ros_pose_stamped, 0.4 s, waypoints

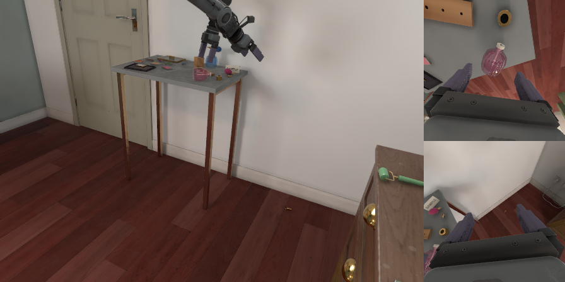R 668 -66 988, 66 39 -64, 51 -86 0, 94. L 472 143 923, -23 -6 -97, 39 -92 -3, 94. Base. Camera 388 -1395 1245, 8 88 -46, 100 -6 6
right_pose: {position: {x: 0.6676, y: -0.0663, z: 0.9882}, orientation: {x: -0.873, y: -0.238, z: -0.410, w: 0.113}}
right_gripper: {position: 0.0940}
left_pose: {position: {x: 0.4720, y: 0.1425, z: 0.9229}, orientation: {x: 0.972, y: 0.202, z: -0.118, w: 0.008}}
left_gripper: {position: 0.0940}
base: {forward: 0.0000, left: 0.0000, turn_left: 0.000}

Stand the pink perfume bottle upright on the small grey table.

right_pose: {position: {x: 0.6683, y: -0.0674, z: 0.9879}, orientation: {x: -0.876, y: -0.234, z: -0.408, w: 0.108}}
left_pose: {position: {x: 0.4652, y: 0.1403, z: 0.9045}, orientation: {x: 0.984, y: 0.120, z: -0.131, w: 0.014}}
base: {forward: 0.0000, left: 0.0002, turn_left: 0.000}
